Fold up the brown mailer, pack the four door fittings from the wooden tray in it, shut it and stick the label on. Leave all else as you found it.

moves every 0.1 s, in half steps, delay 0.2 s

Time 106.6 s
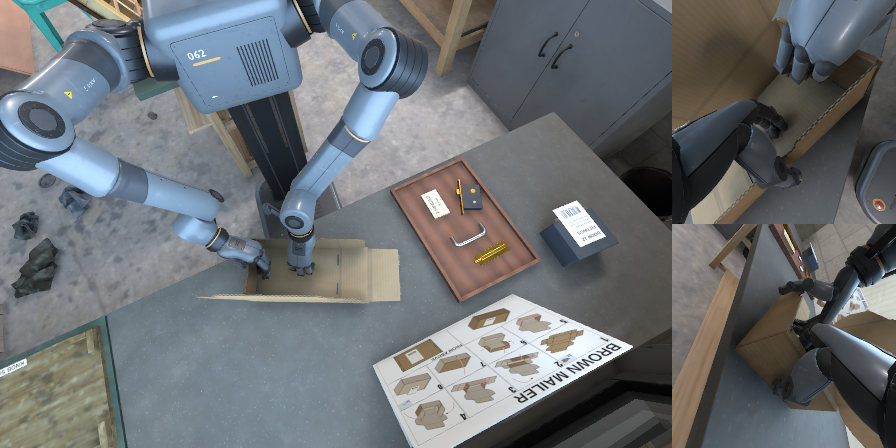C567 R431713308504591460600495498007t517528622i524548623m506556622r485575621e383584325 L463714321507593535519464592062t516492623i527412623m506413624r484418621e518596360

R504500491496494489500t501524492i499486494m500497500r500497500e445520499
R504500491494494489500t501525491i499484493m500497499r500497500e449522501
R502500489494494489500t501527490i499484492m500497499e458520503
R502498489496494489500t501528489r500497500e454520506
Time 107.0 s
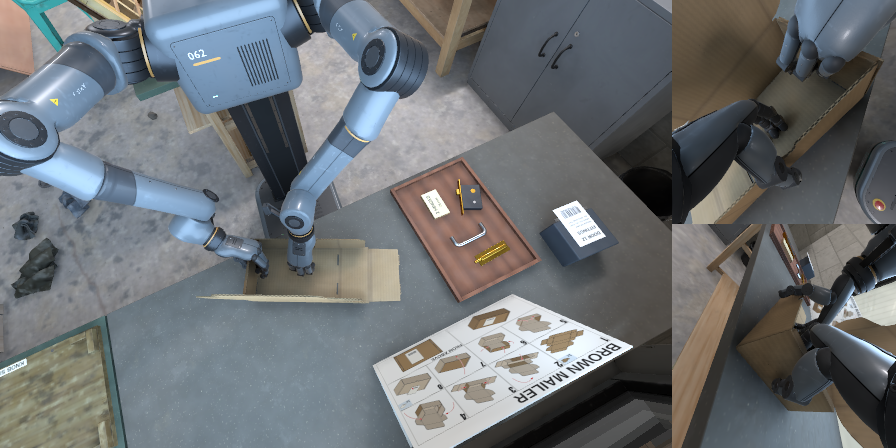C567 R431712308511589457599489502005t517528623i524548624m506552622r485571620e373587324 L463714321507593535519464592062t516491623i527412623m506413624r484418621e518596360

R501498487496496491500t501529489i499483491r500497500e454520506
R503498487497496495500i498482491r500497500
R506498489497498497500t501529488i498481490m500497498r500497499
Rt501530488i498480490m500496498r500497499
